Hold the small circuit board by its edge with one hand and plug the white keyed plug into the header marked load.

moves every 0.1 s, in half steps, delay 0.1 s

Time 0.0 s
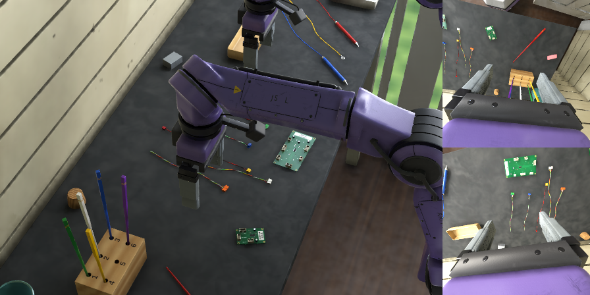C546 R517751563500600500464500407094e600690548 L490730453500600500464500407094e569682427

hold
Re503502516
Re506506540
Re508514562
R500500500e509520574
Re507526576
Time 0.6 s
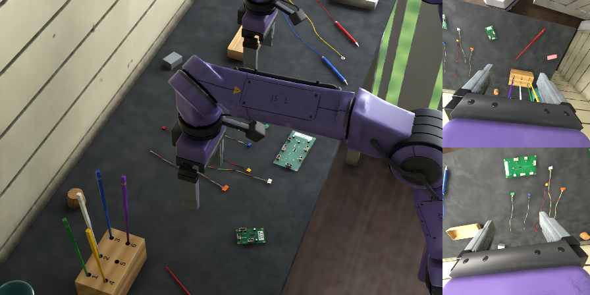C546 R517751563500600500464500407094e600691553 L490731453500600500464500407094e569682427

Re503532577
Re501538573
Re498544570
R499500496500500500460e496544560
R500504480500496500500e496532540
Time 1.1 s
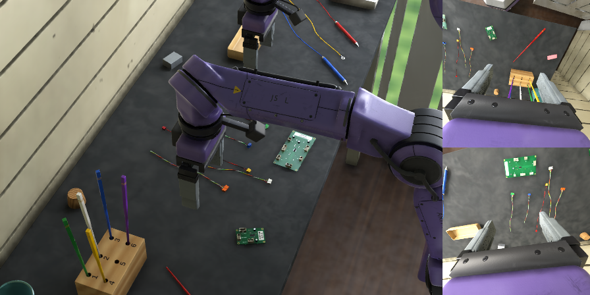C546 R517751563500600500464500407082e601699570 L490731453500600500464500407094e569682427

R501512455500492500500e495516515
R503522422500488500500e493502493
R503530395500484500500
R505538373500480500500
R505544362500478500500
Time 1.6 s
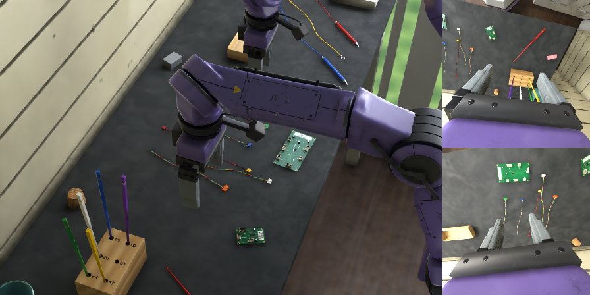C546 R518755548500600500471500404054e599700569 L490731453500600500464500407094e569682427

R506548358500476500500e471498457
R506552358498478500500e466504454
R506556358498478500500e461510451
R504558358498478500500e458512445
R504564360498478500500e455516440
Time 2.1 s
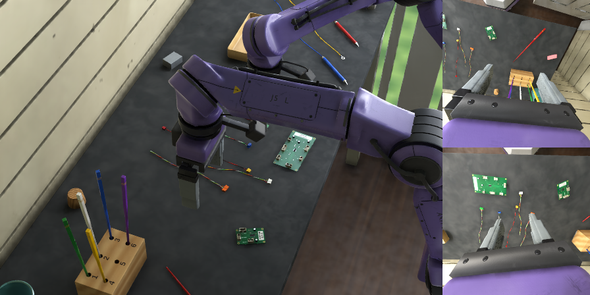C546 R519764524500600500485500401054e594700562 L490731453500600500464500407094e569682427

R505568362498478500500e454520436
R504574369498478500500e454526432
R505582373500480500500e453534430
R504592381500480500500e452546434
R504602391500482502500e451556440
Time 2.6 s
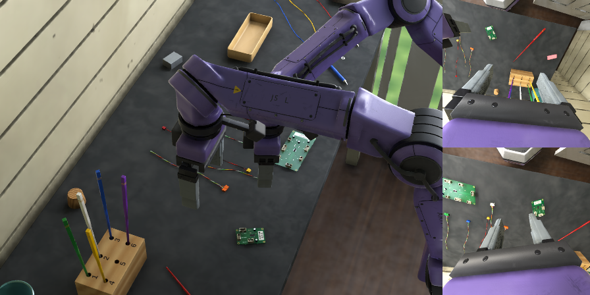C546 R519778497501600501499501400054e585704549 L490730453500600500464500407094e569682427

R503604412498486502500
R501600434498490502500
R500584461
R500566482
R499540494
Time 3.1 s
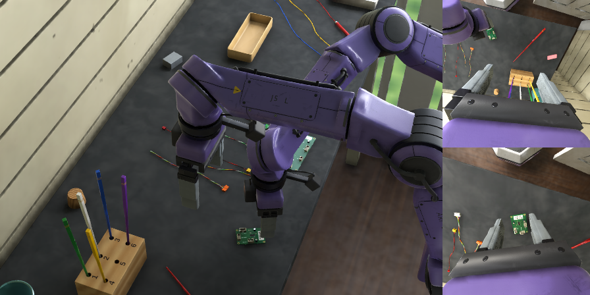C546 R520797482500600500508500400054e577714538 L490731453500600500464500407094e569682427

hold
hold
hold
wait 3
R500510500
R500520498
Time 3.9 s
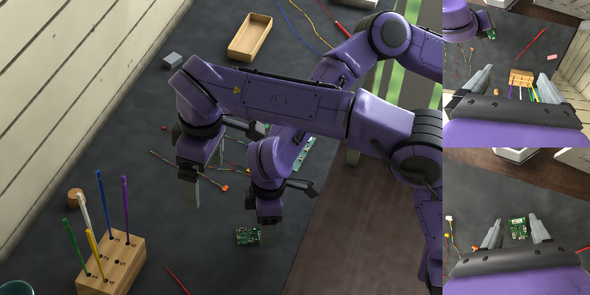C546 R520801482500600500508500400054e576716537 L490731453500600500464500407094e569682427

R500528498
R498526498
R498520500
hold
R500506500
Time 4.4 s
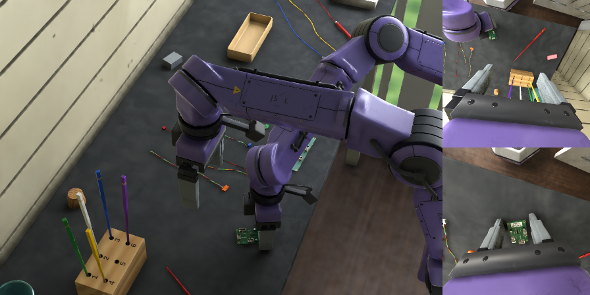C546 R520805482500600500508500400054e575718537 L490731453500600500464500407094e569682427

Re497506507
R502502500500502500460
R502502500500502500460
R500502500500500500460
R500502500500500500490
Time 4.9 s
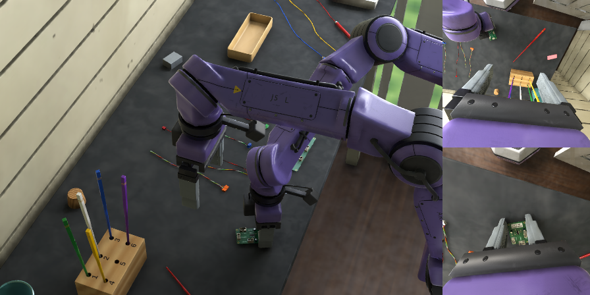C546 R520805482500600500507500400038e575719537 L490731453500600500464500407094e569682427

R500502500500500500490
R500502500500500500490
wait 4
R506484509498500498500 L507510515500500500460
R515468522493500497500 L515522534500500500460
R528454545485502495500 L528538560500500498460
R543450569476504493500 L539550580500500498472
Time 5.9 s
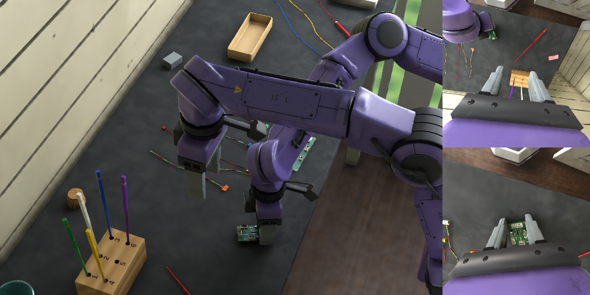C546 R521803483500600498507498400038e575718539 L491733455500600500464500407040e570681428

R555454591467508490500e552476645 L546562595
R564460605463508487500e564492663 L548570605
R568468613460508486500e576508666 L550576608500500498500
R570474614460508486500e585524660 L551580610
R572480616460508486500e595536648 L551584610500500498500e499514545
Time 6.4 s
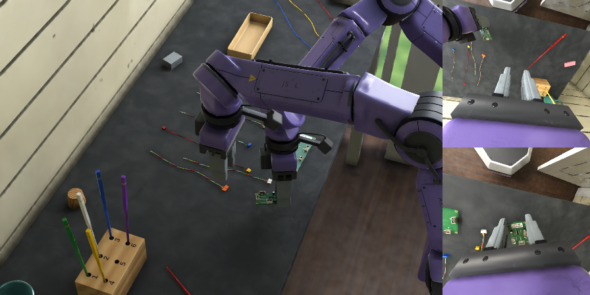C546 R531795501506597476502476403038e585714565 L499745474501600500464500407026e573682437

R572486614462508485500e601546637 L550586608500500498500e486516533
R569492608462506485500 L550588606e475518526
R563498599466506484500 L549588602500500498500e468522525
R551506581473504487500 L547592601e463528528
R537512562480502490500 L547594599e458534533
